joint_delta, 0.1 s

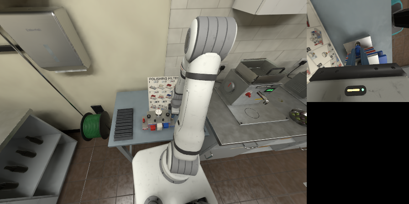R joints 20 23 140 0 18 -90, 376 -113 954, -1 0 -100, -94 33 1, 13. Torso joints 594. Base. Camera -2 132 1620, 62 -15 -77, -23 -97 0

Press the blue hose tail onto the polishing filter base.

R500500499501500498487 B500500500
